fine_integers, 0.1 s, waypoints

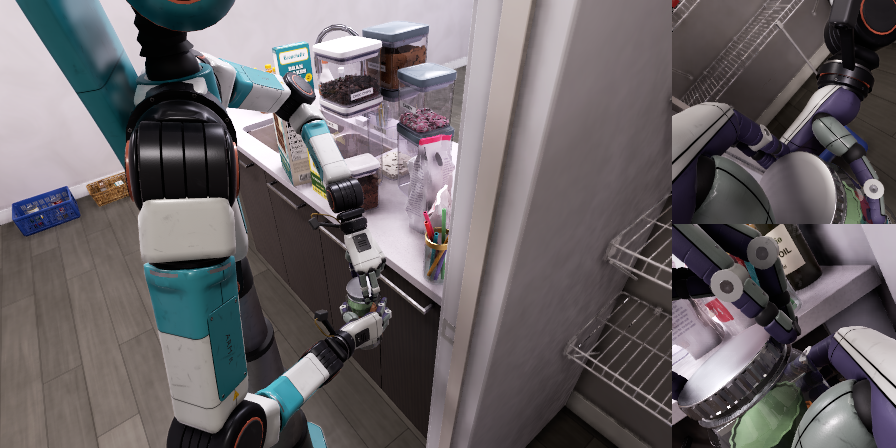R 290 21 901, 27 91 -31, 96 -28 0, 79, tips 15 3 123, 21 100 120, 3 93 123, -13 95 120, -28 92 103. L 288 19 971, 1 0 -100, -5 100 0, 75, tips 14 -2 122, 23 -93 122, 6 -92 123, -8 -28 65, -17 -30 56. Camera 72 -610 1650, 21 78 -59, 94 -32 -9
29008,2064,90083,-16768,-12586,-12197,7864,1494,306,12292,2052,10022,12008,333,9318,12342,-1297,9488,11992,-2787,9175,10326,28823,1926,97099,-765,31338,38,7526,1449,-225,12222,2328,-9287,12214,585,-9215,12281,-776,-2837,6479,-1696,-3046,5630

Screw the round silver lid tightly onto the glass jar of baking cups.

28983,2033,90162,-16708,-12536,-12208,6313,1820,4925,11186,2092,8575,12317,446,7650,12237,-1248,8573,12087,-2788,9169,10344,28752,1880,97112,-842,31323,54,8997,1449,380,12223,2328,-9937,12064,635,-10077,12283,-843,-2938,7000,-1695,-3094,6393
